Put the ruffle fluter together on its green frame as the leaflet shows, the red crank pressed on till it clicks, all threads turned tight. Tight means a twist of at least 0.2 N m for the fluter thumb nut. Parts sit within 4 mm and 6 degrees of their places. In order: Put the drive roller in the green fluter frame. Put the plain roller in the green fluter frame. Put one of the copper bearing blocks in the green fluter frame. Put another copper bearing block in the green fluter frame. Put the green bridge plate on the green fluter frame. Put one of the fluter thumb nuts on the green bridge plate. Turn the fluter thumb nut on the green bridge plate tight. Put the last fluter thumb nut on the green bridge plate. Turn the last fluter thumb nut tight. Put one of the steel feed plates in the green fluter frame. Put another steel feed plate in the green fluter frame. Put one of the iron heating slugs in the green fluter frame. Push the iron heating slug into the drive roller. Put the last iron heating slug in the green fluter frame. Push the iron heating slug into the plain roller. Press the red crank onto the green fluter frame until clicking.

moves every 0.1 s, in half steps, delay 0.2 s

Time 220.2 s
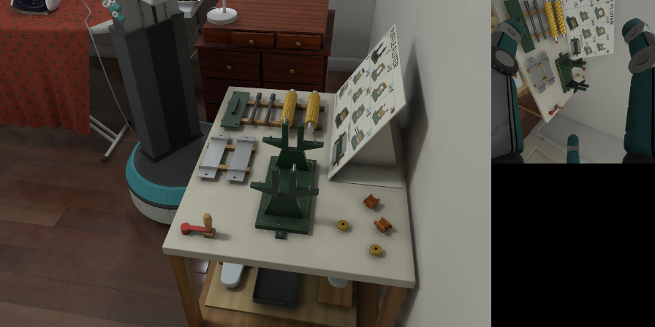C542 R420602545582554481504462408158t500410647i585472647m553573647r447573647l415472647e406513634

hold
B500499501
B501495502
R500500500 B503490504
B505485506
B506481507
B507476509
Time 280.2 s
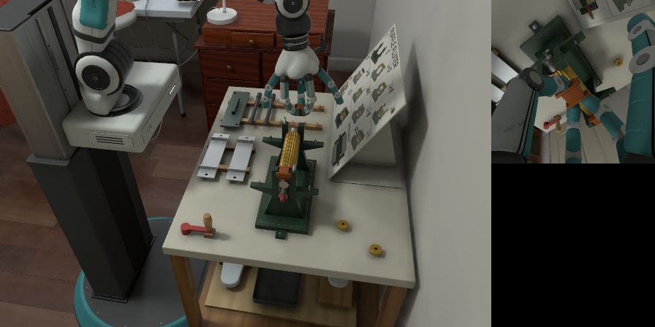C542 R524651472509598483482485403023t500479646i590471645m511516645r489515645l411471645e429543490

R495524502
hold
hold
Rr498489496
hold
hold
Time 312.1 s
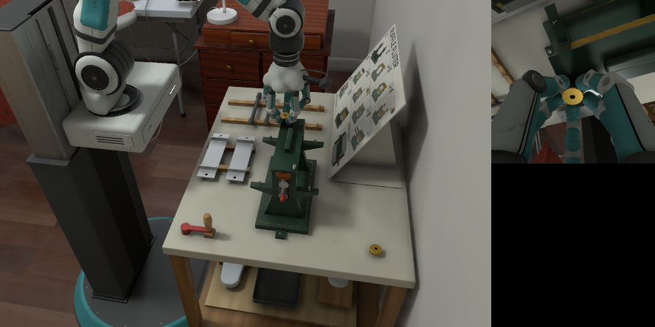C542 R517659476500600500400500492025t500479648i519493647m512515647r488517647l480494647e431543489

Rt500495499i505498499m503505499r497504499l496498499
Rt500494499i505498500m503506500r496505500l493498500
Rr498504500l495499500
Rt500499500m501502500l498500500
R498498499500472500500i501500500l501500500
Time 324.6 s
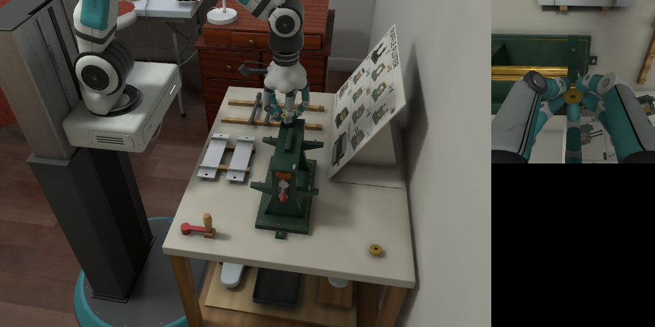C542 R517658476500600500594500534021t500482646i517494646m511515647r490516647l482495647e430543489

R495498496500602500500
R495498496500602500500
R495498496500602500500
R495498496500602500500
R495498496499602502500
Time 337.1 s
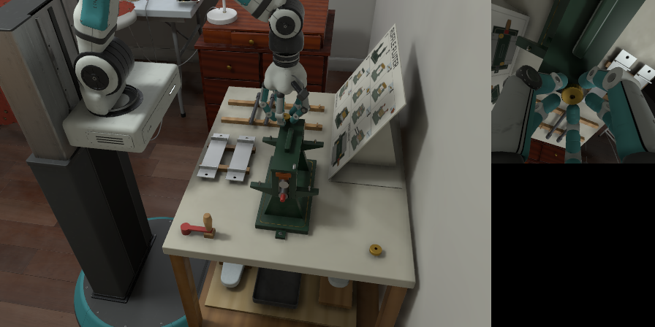C542 R517659476499600500411499545029t500477646i522493646m513518647r487518647l478493646e431543489

Rt500504500i495501500m497495499r501499499l504501500
Rt500499500i495502500m498497499r500500499l499500500
R498498499501516498500t500501500i499500500m499498499r501498499l501501500
R498500499500556500500t500507497i492503495m494491495r507490495l510504495
R498500499500588500500t500514493i483506489m488484489r512483490l519506490
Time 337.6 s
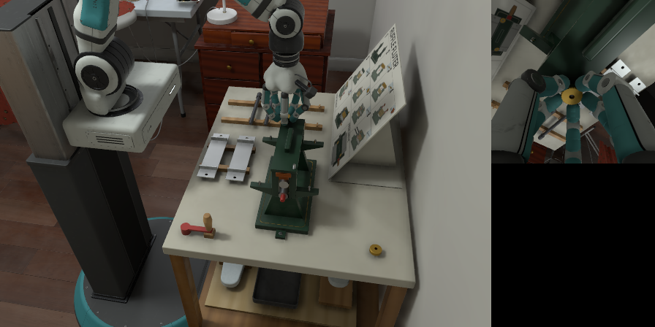C542 R517659476499600500409499542024t500479647i517494647m511515647r488517647l479493647e431543489

R498498499500600500500t500516491i479507486m485481485r514480486l523506486
R499498497500602500500t500517490i478508485m483480483r514478484l524506485
R499498497500600500500t500518490i477509484m482479482r514476483l526507483
R499498497500600500500t500518490l526506483
R499498497498600499500m482480482
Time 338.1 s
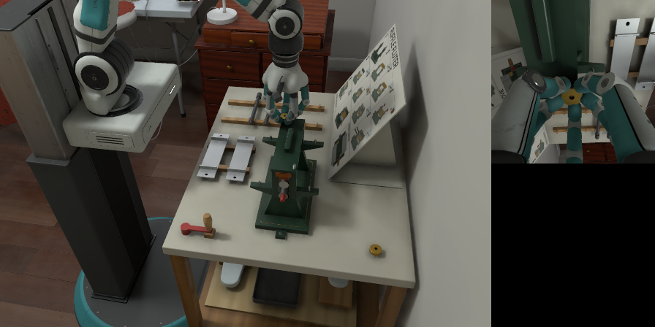C542 R516659476499600500472499596020t500481646i515494646m511512646r491516646l481495646e431543489

R499496496498600499500r513475482
R499498496500602500500
R499498496500602500500
R498496495500600500500
R498498495500600500500
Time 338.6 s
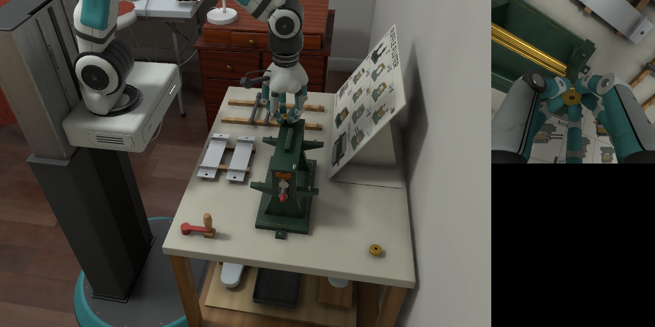C542 R517659477500600500563500578020t500482646i516495646m511513646r491516646l481495646e431543489

R498498493500602500500m481480481r512474482l526505483
R496498494500602500500
R496498494500600500500
R496498494499584502500i478509485m481481482
R494498494499546502500
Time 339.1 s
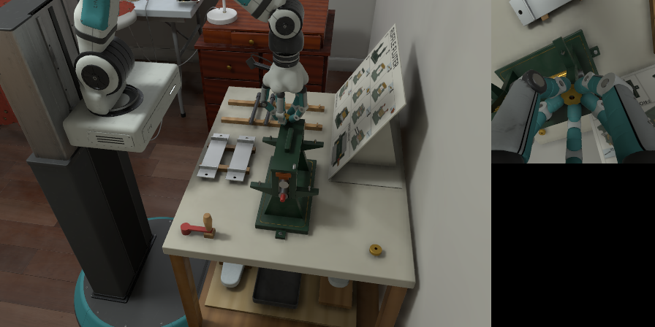C542 R517659477500600500600500492020t500482646i516495646m510513646r491516646l481494646e431543489

hold
hold
R494498494500522500500
R494496494500544500500
R494496494500552500500
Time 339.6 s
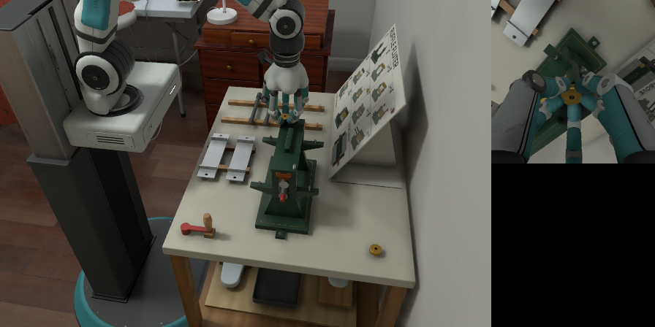C542 R517659476500600500590500456020t500481646i516495646m510513646r490516646l481494646e431543489

R494496494499554502500t501518489r511474482
R493496495499554502500
R493496495500554500500
R493496495500554500500
R493496495499554502500
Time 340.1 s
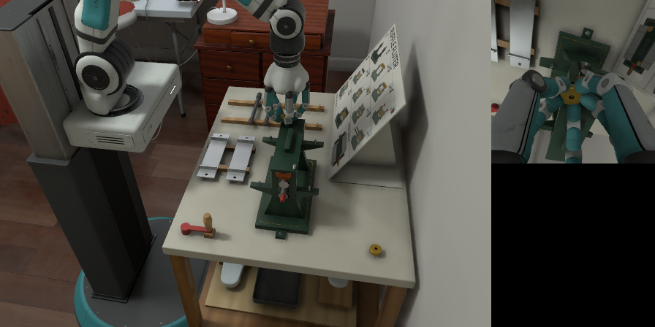C542 R517659476500600500556500417020t500481646i516495646m510513646r490516646l481494646e431543489

R493496495499554502500
R492496497500554500500
R492496497500554500500t501519489i479511485m479482482l526504484
R492496497500552500500
R492496497500532500500t501518489m477483482l526502484
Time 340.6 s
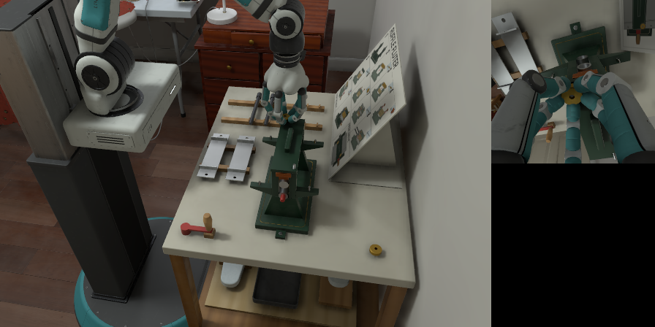C542 R517659476500600500513500401020t500481646i516493646m512512646r489514646l481495646e431543489

hold
R494494498499502502500
Rt501519489i479513485m476484482r513476482l526500484
hold
R494496498500504500500
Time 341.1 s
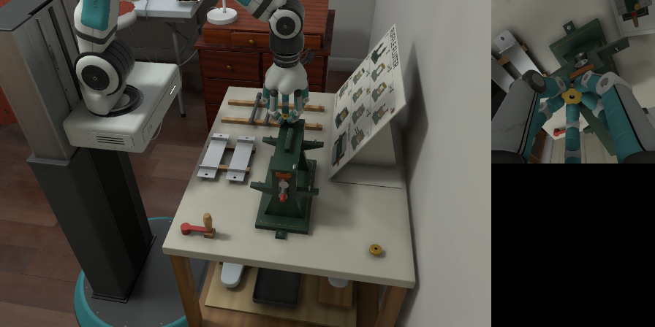C542 R517659476500600500494500400020t500481646i516493646m512511646r489514646l481495646e431543489

R494496498500524500500
R494494498500544500500t501519488m475485481r514476482l527500484
R494494498500554500500
R494494498502556501500
R494494498502556501500t501518489i480515485m474485481l527498484
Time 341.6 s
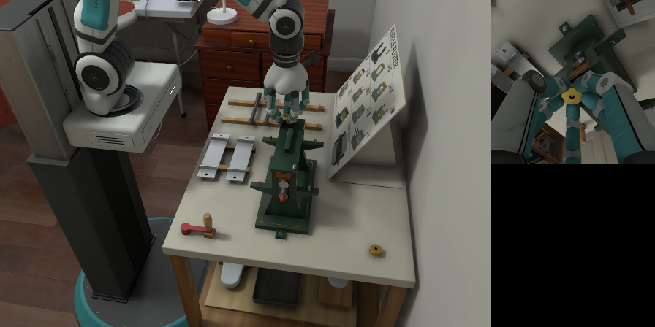C542 R517659476500600500472500404020t500481646i516493646m512512646r489514646l481495646e431543489

R494494498500556500500
R494494498500558500500t501518489i480517485m472487481l528496484
R494496498499554502500t501518489i481517485m471487481r510472481l524505484
R492496499499540502500t502517490i483517487l517514488
R489498502500528500500t502517490i485508490m478484482r510470480l510520492
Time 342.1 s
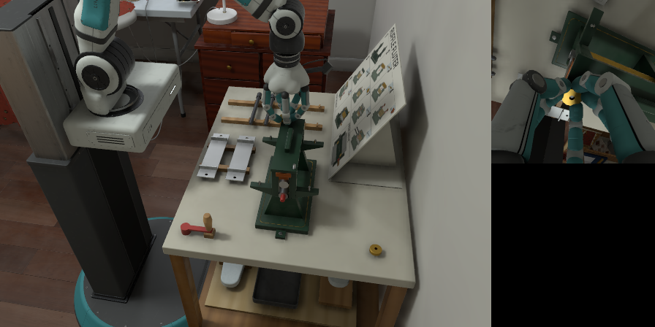C542 R518659476500600500428500431019t500483645i514496645m511511646r492518647l492483642e431543489

R490500505502522501500t502517490i489499495m481483483l510524491
R490502505501518503500t502516490i490497495m484483485r509470480l511526489
R492506506501518503500t500512493i482499488m491480486r513477484l517521486
R492506506501520503500i482500487r512477483
R494506506501534503500m490481485
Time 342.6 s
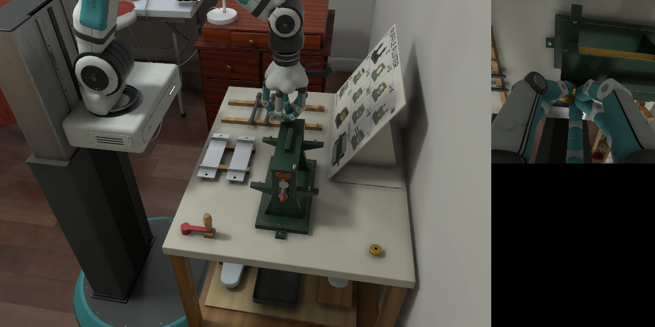C542 R517658475501600500414500450013t500487643i511502643m504511644r493516646l489483644e430543489

R494506504501544503500
R494506504501530503500
hold
hold
R498498499500500500500
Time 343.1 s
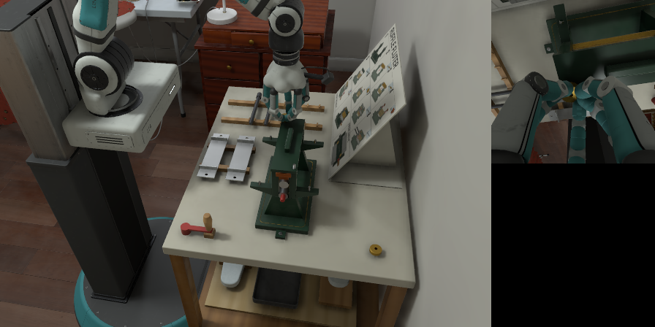C542 R517658475500600500403500475013t500487644i513499643m508510645r498517645l488485645e430543489

hold
hold
hold
R498498499500500500500
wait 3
Rt500512492m485482485r508477484l519516485
Rt500509494i485502489m487485487r506480486l516515487
Rt500500498i497498496m495496495r499490494l506511494
Rt500490502i510494502m503507501r490502500l493506500
Rt500487503i514494504m506511502r488505502l489504502
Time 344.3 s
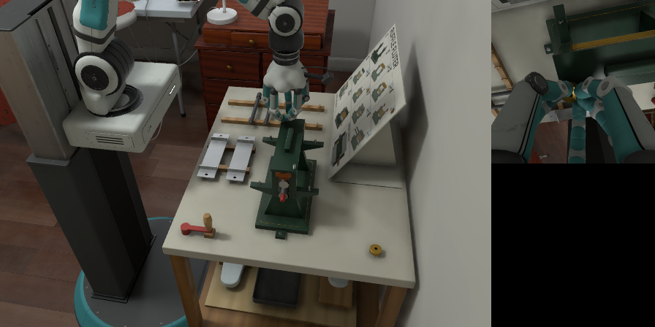C542 R517658475500600499403500474013t500486643i512498643m508510644r498517645l487485645e430543489

Ri514495505m507511503r487505503l488504503
Ri507497502r492504502l490504502
Rt500499501i502499501m502502501r497501501l496502501
Rl500501500
hold
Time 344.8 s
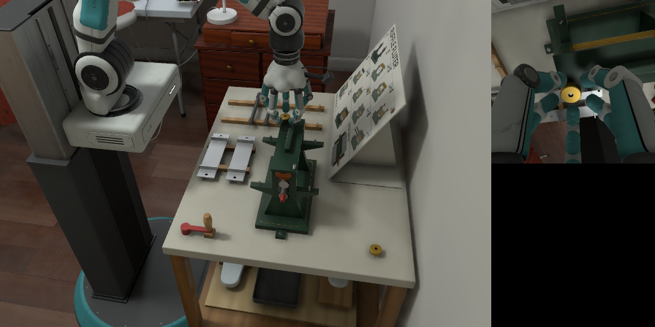C542 R517658475500600499403500475036t500474646i525492646m514521647r484522647l474492647e430543489

Ri499500500m501500500r501500500
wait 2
R494504504502486501500
R492510510502470501500
R494512506500464500500
R496508501500460500500
R498504499500442500500
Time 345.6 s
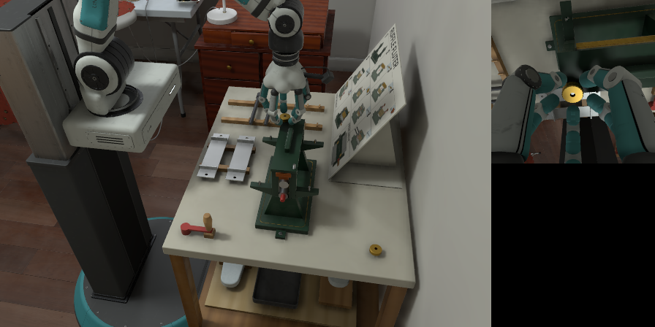C542 R516659476500600500407500464036t500474647i525492647m515521647r484522647l475492647e431543489

R498502499502424501500
R498502499502416501500
R498502499500414500500i501499500
R498502499500416500500
R498502499502426501500
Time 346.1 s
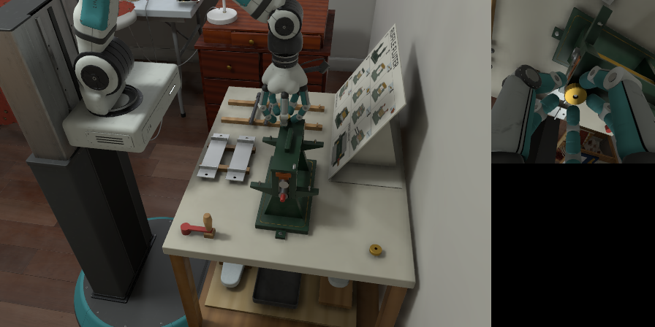C542 R516660477500600500451500413036t500474647i524493646m514521646r484522647l475492647e431543489

R498502499502456501500m502501501
Ri501498501
R498502499500498500500m503501501
hold
Rt500502500i500499501m501499501r502498500l502501500
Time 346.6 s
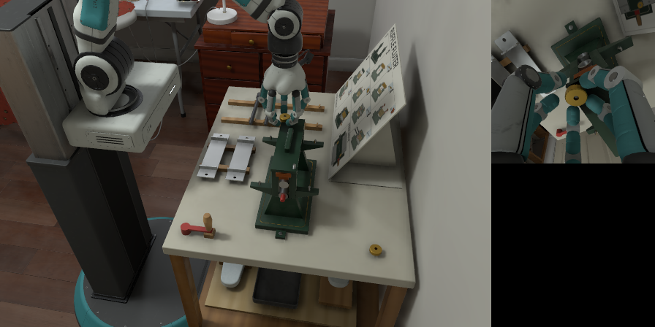C542 R516660477500600500492500400036t500474647i524492646m514521646r484522647l475492647e431543489

Rt500506500i496501501m498496501r504495500l505502500
hold
R498502499t500506500i495501500m498496500r504494499l505501500
Rt500506500i495502500m500499500r504494499l505501500
Rt500506500i497501500r505494499l505501500
Rt500501500i500500499r505495499l506502500
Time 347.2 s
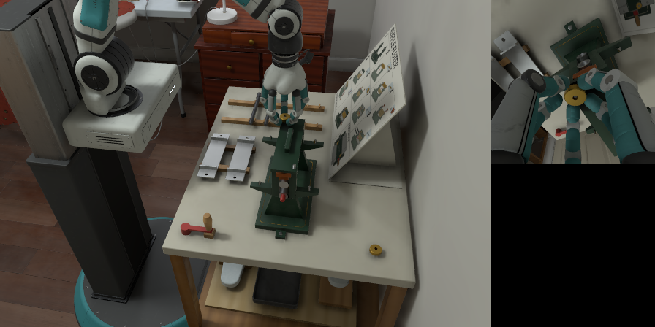C542 R516660477500600499493499400026t500481647i521493647m513518647r487517648l480494647e431543489

Rt500500499i500500499r503499498l506502499
Rt500506497i494502497m497495497r506494496l505502497
Rt500514493i483506492m490487492r512486490l513505491
Rt500520489i474508485m485479485r517478483l522508484
Rt500521487i473509482m483477483r519476480l525508482
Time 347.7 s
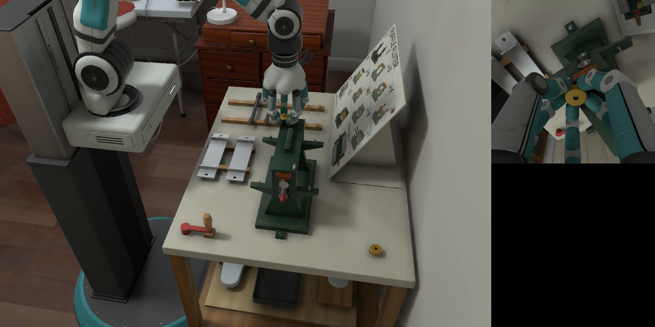C542 R516660477500600500493500400023t500483647i520494647m513518647r488515648l485495647e431543489

Rt500520488i474509483l524508483
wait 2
R498500499502520501500
R498500499502540501500
R499502497500546500500
R499502497500546500500i476512484l524505484
R499502497500546500500i476515484m479481484l524502484
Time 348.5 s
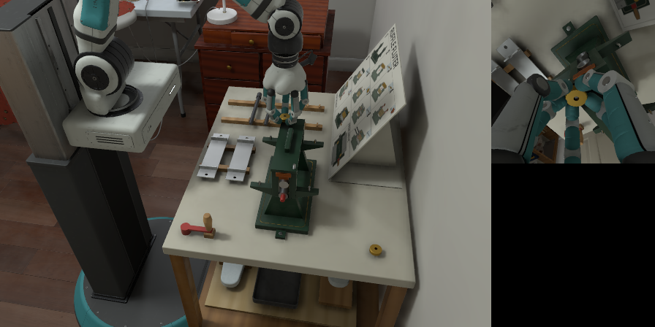C542 R516660477499600500474500403020t500485647i517491646m515516646r490514647l486497646e431543489

R499502497500544500500i477517483m477482483r514474481l524500484
R499502496502530501500i478519483m474484483r512473481l524498485
R498500495502512501500i479521483m473485483r511472481l524496485
Rt501520488i480523484m472486484r510471481l525494485
R497500497i481524483m471487483r509470480l526493484
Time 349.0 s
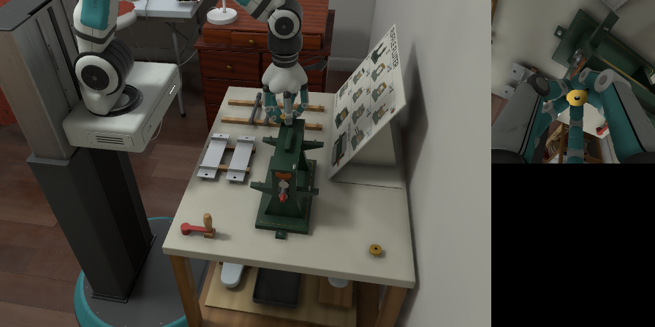C542 R516660477500600500445500416021t500485647i515488646m518513646r494517647l486500645e431543489

R496498499500500500500t501520487i481525483l526492484
Rt501520488i481526483m470488483l527491484
Rt501520488r509469480
Rt501519488i480517484m473486483r511468479l517512488
Rt501518489i481514486m475485483l517519485
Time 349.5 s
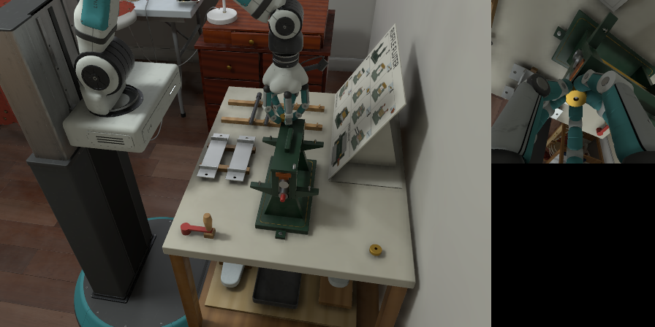C542 R517660477500600500446500416021t500485646i517495646m515515646r491518648l492487644e431543489

Rt501518489i481511486m477484483r514469479l518515485
Rt500508495i491506494m488492493r507485492l508508494
Rt500499500i500501500m499500500r500499500l499500500
Rt500498500i500501500m499501500r499500500l497500500
R492500499t500498500i500501500l496500500
Ri500502499m498501499r498500500l496501500
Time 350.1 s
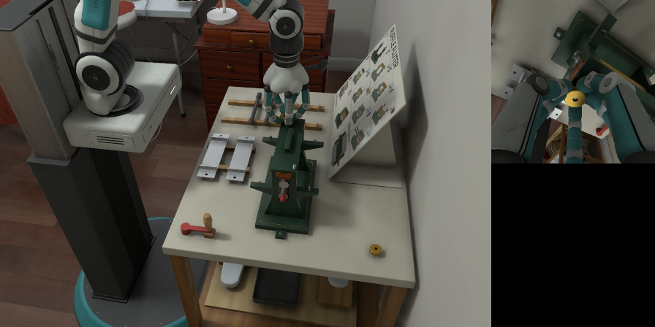C542 R517660477500600500446500416024t500484647i519495646m516515647r490519649l491486644e431543489

Rt500499500i500502499m498501499r499501500l497500500
Rt500495500i503501499m500504499r497504500l493500501
Rt500491500i507499499m502508500r496504499l489502502
Ri507498499m503509500r497502499l489504502
Rt500496500i507497500m502505501r498500499l492504502
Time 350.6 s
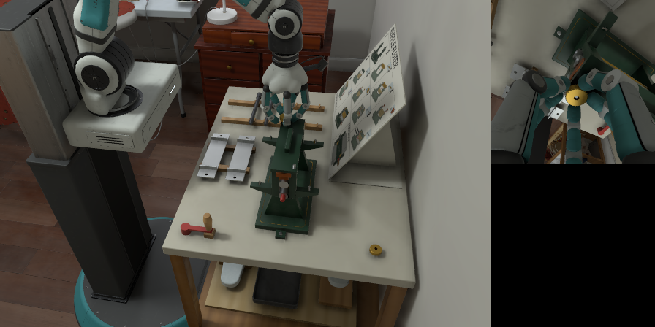C542 R516660477500600500445500416033t500477647i523494646m516521646r486521648l482487645e431543489

Ri502498501l496503501
Ri498499501m501502501r500500499
Ri496500501
hold
Ri497500500
Rm501500500l501500500
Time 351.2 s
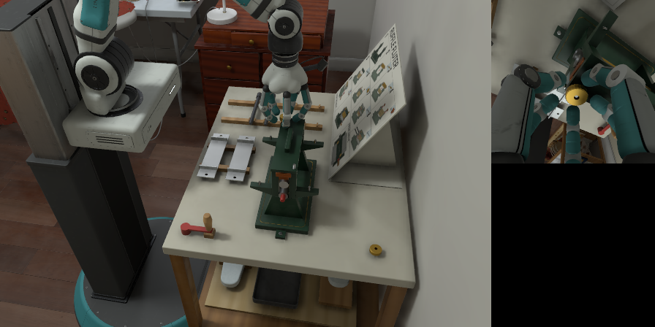C542 R516660477500600500445500417040t500473647i527492647m518525647r485521647l474492647e431543489

Rm500499500
R500482494499500496500
R505456487499498491500i501500500l499500500
R516430467495490477500l499500500
R530418445487480457500i502500500m499499500
R535418425479472450500m499498500
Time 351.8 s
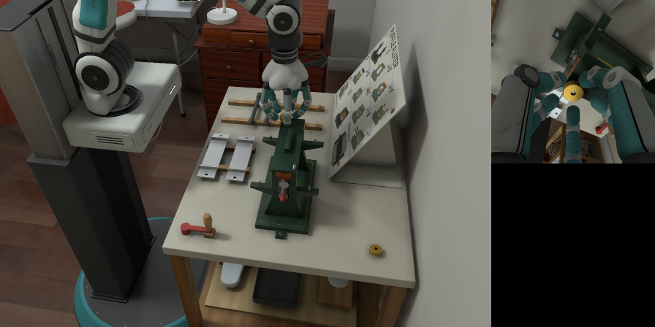C542 R517655476503600499445501416040t500473647i524492647m518525647r485521646l475492647e428542490

R535424411471468450500m499498500
R529454398463466460500m498498500
R518496388460466475500
R516528383461464491500m499499500
R518544383461464503500
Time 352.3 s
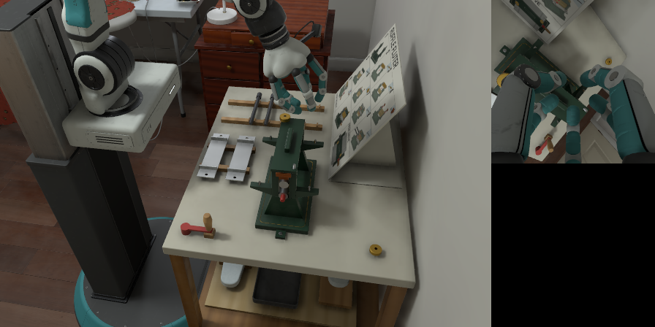C542 R528636451547587483474495404038t500473647i526492647m517523647r485521646l474492647e412540491

R525558392463460515500
R532572407467452527500
R534590433476444538500
R532606463486438546500
R535606478494438547500
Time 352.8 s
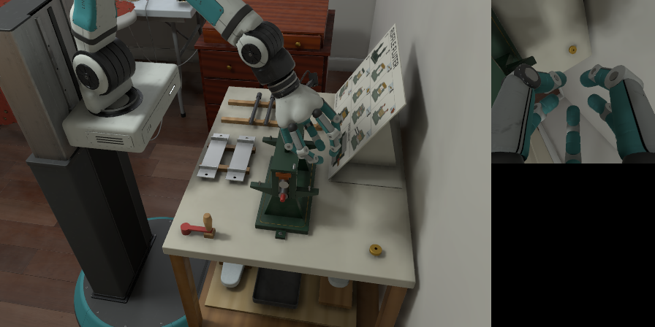C542 R534649424547585475511466407038t500473647i526492647m516522647r485521646l474492647e428543482

R543590479499442544500
R548576477501444539500
R552564472504450531500
R556554467506456525500
R555550464505460521500
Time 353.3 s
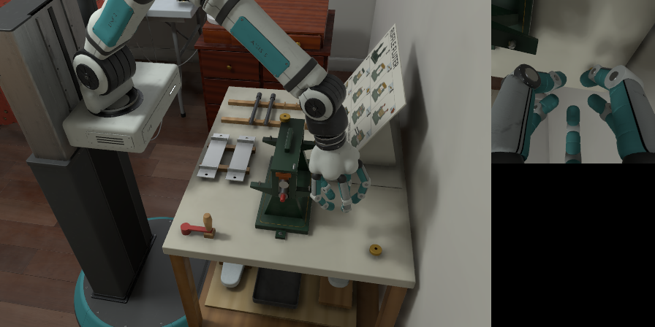C542 R545675416518598490572480433038t500473647i526492647m516522647r485521646l474492647e457561465

R555548464505464517500
R549542468505472510500
R539532473502480505500
R526518481502486501500
hold
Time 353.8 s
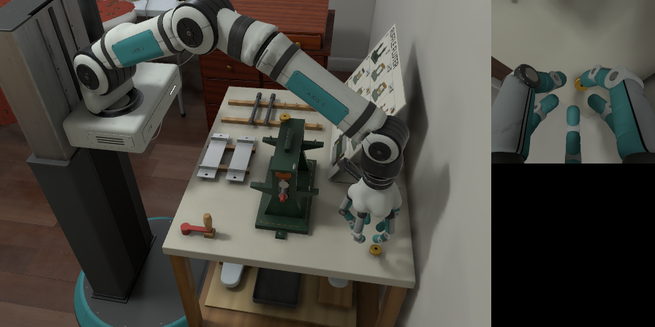C542 R561691406500600500594500465038t500473647i526492647m516522647r485521646l474492647e478594453

R501498498
hold
hold
hold
hold
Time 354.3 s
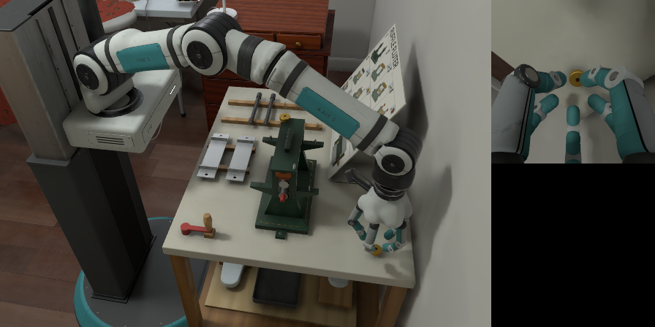C542 R563692404500600501595500469038t500473647i526492647m516522647r485521646l474492647e479597452

R499498504
hold
hold
hold
R503520503498498499500
R507542505
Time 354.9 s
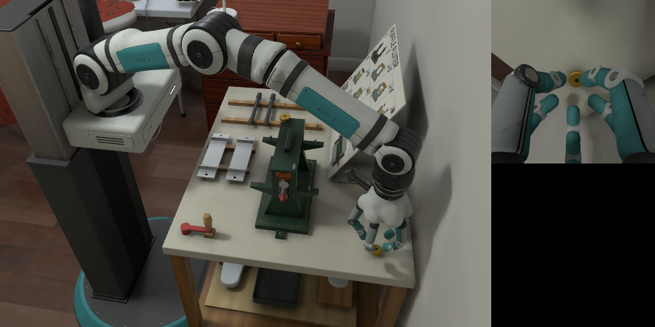C542 R563693405500600501595500469038t500473647i526492647m516522647r485521646l474492647e479597452

R505548504
R499540502500498500500
R497522501
hold
hold
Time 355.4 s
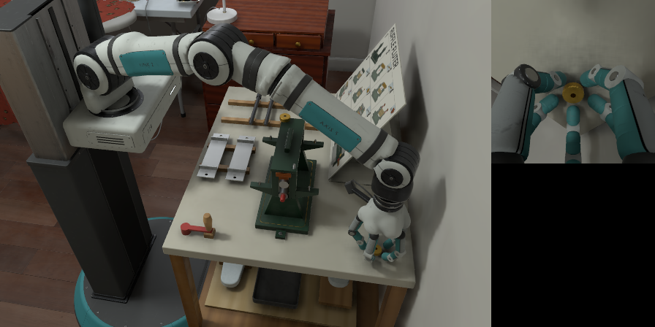C542 R564703405500600500596500471038t500473647i526492647m516522647r485521646l474492647e481603452

Rt500502500i498500500m499499500r501499500l502500500
R498498499t500505500i495501500m497496500r503496500l505501500
Rt500505500
Rt500505500i495502500m497496500r503496500l505502500
Rt500505500i495502500m497496500r503496500l505502500
Rt500505500i495502500m497496500r503496500l505502500
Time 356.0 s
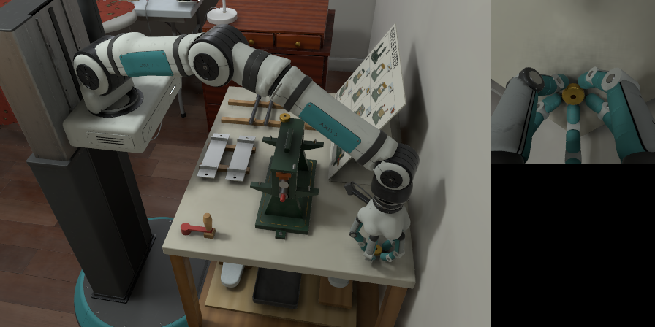C542 R564703405500600500596500471029t500478647i522493647m514519647r487518647l478493647e481603452

Rt500501500i495502500m497495500r502498500l506502500
Rt500502499i498501499m499498499r501498499l502501499
Rt500506497i494502496m496495496r504494496l506502496
Rt500509496i489503494m494491494r507490494l510503494
Rt500511495i486504493m492489493r508489493l513504493
Rt500510495
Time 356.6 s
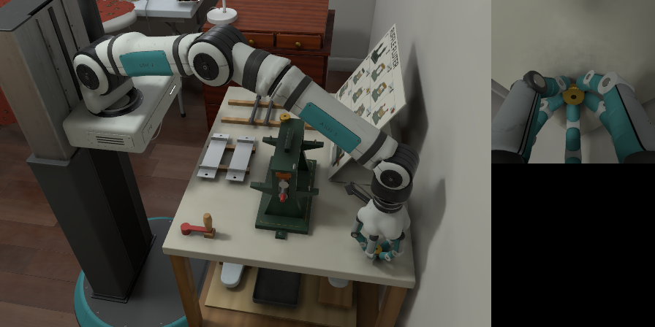C542 R564703405500600500596500471023t500481647i519494647m512516647r488516647l482494647e481603452

hold
Rr508489493
hold
R497492501
R492470504500492500500
R487446508499480502500
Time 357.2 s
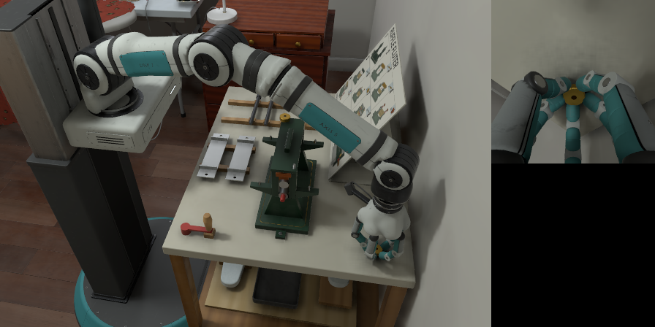C542 R564703405500600500596500471022t500482647i518494647m512516647r489515647l483495646e481603452

R474432514501456503500
R463432521503436503500m492489493r509490493l511504494
R459434522501426503500
R460438522502422501500
R463438521502422501500
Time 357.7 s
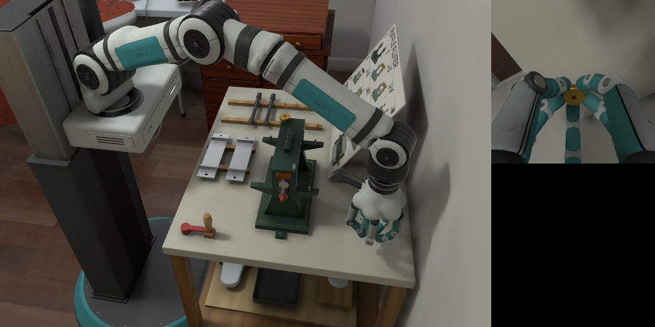C542 R559690408498600500600502502022t500482647i518494647m512516647r489515647l483495646e477590454

R464438519502422501500
R466436518501422498500
R467438516499422497500
R466438518499422497500
R466440520498422499500
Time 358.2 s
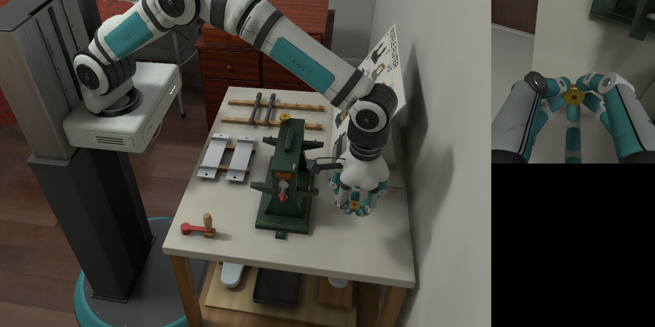C542 R550673414499600500571501570022t500482647i518494647m512516647r489515646l483495646e467572460

R455446520498422499500
R443454524499422502500
R436458526501422503500
R437462529501422503500
R439466534499424502500
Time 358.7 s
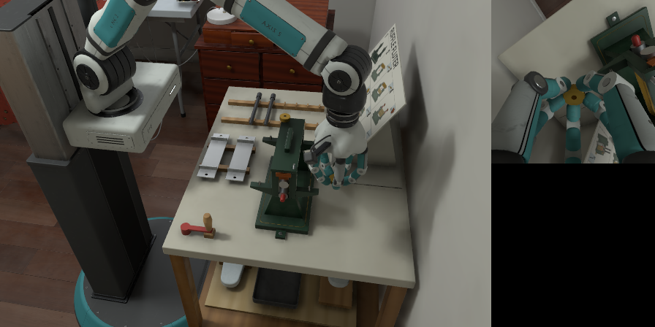C542 R538658420501600499504501600022t500482647i518494647m512516647r489515646l483495646e454558467

R444472540499428502500
R451484538501438503500
R460496530501448503500i486503492m491490493r509491494l511502494
R474514519501468503500
R487528508500486500500
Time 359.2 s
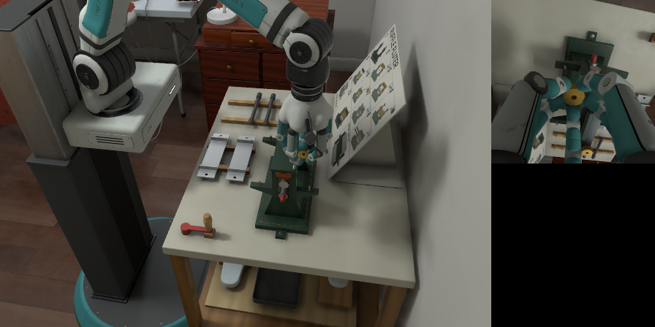C542 R521650430500600499435501576022t500482647i518494647m512516647r489515646l483495646e438547476

R495522502500496500500
hold
R498498499
hold
hold
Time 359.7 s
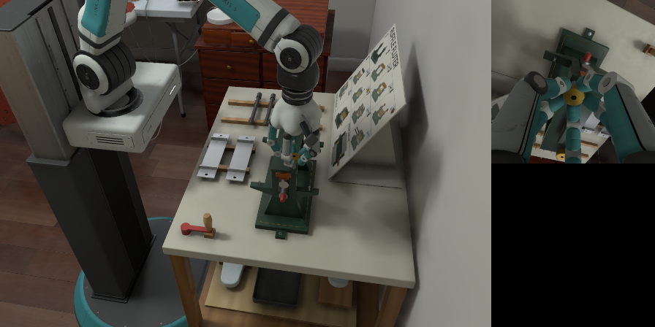C542 R519655432500600499427500569022t500482647i518494647m511516646r489516647l483494646e438547476

hold
R499502497
R499506496
R499506497
R498506499
R498506499
R498506499
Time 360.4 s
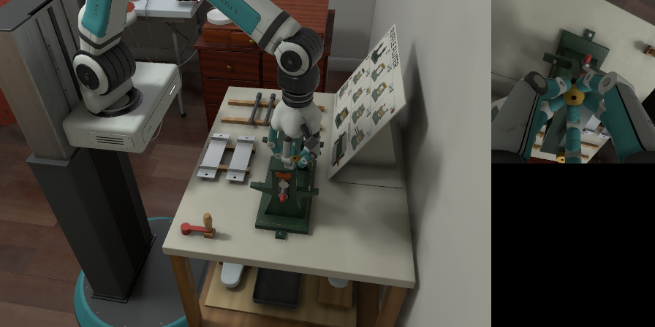C542 R519656432500600499427500569022t500482647i518494647m511516646r489516647l483494646e439548475

R498506499
R498508499
Ri487503493l511504494
hold
hold
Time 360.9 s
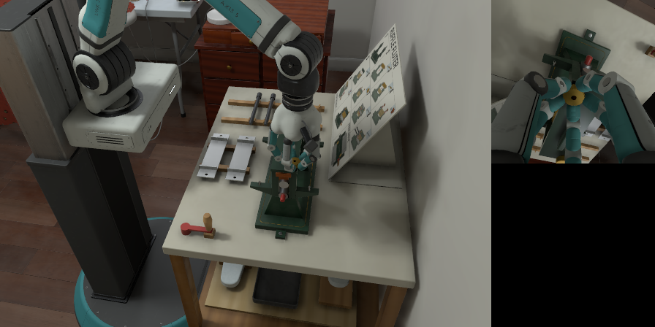C542 R519658432500600499427500569022t500482647i518494646m511516646r489516647l483494646e440548475

R498496499500544500500t500512493i482504490m489485490r512486490l516504491
R498496499501588498500t500513492i481505489m488484489r513485489l517505490
R498496499501600498500
R498496499500602500500t500513493l516504491
R498496499500602500500
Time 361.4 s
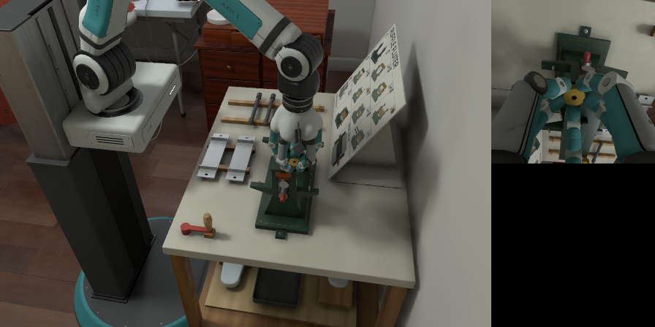C542 R519659432500600500454500589021t500483646i518494646m512516646r490516647l483495646e440548475

R498496499498602499500
R498496499500602500500
R498496499501602498500
R498496499500602500500
R500496500500602500500
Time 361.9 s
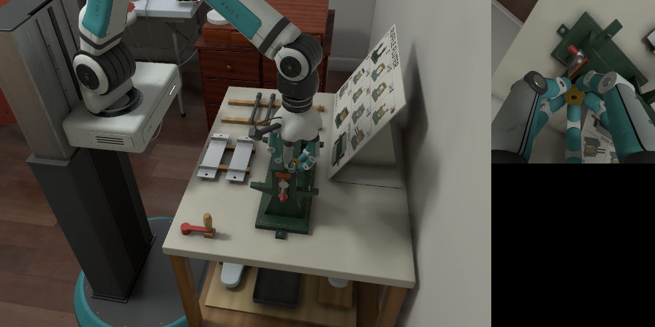C542 R519659432500600500548501588021t500482646i518494646m512516646r490516646l483495646e440548475

R500496500500604500500
R500496500499604497500i481506489m486486489r511486490l516504491
R500496500499602497500
R500496500501602498500
R500496500501602498500
